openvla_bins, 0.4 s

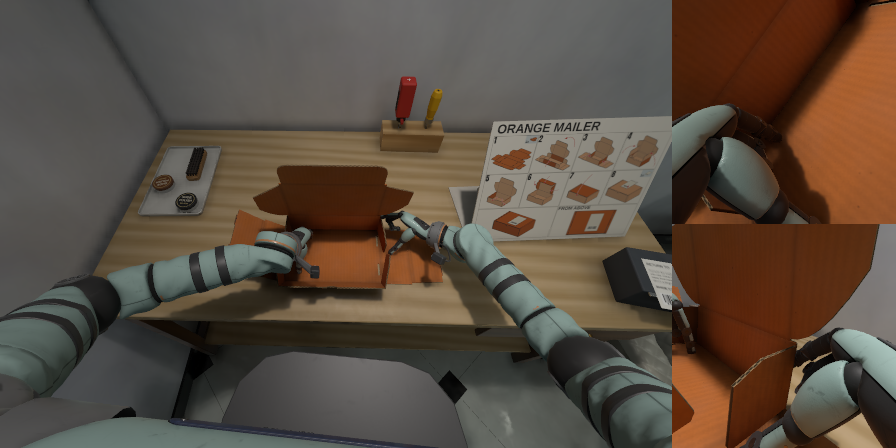R 124 24 727, -73 38 56, -39 -91 12, 57, tips 14 -10 103, 13 83 105, 5 37 62. L -79 72 723, 2 54 84, -23 82 -52, 62, tips 13 13 102, 13 -87 104, 5 -37 62. Base. Head 5 52. Camera 654, -1 -55 -83

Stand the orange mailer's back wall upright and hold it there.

128 128 129 128 128 128 207 128 129 129 128 128 128 128 128 128 126 104 86 135 133 130 160 126 130 128 127 124 127 128 128 128 128 128 128 128 128
